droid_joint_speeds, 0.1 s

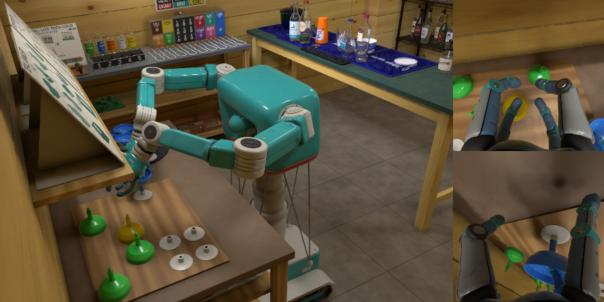R joints 99 31 -81 83 76 -67 -33, 580 -6 79, 43 17 -89, -35 94 0, 100, tips 0 -56 123, 94 0 110, 0 57 123, -97 0 108. L joints 90 54 -68 89 -118 65 7, 669 193 169, 70 -10 -71, 39 -78 49, 35, tips 0 24 123, 25 0 123, 0 -24 123, -24 0 123. Torso joints 319. Base. Camera 796 1289 871, -37 -79 -49, -89 45 -5

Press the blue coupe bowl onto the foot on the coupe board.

[-0.17, -0.06, -0.08, -0.07, -0.15, 0.13, 0.00, 0.21, 0.000, 0.000, 0.000, 0.000, 0.000, 0.000, 0.000, 0.000, 0.000, 0.000, 0.000, 0.000, -0.01, -0.02, 0.00, -0.07, 0.02, -0.03, -0.04, 0.72, 0.000, 0.000, 0.000, 0.000, 0.000, 0.000, 0.000, 0.000, 0.000, 0.000, 0.000, 0.000, -0.001, 0.000, 0.000, 0.00]
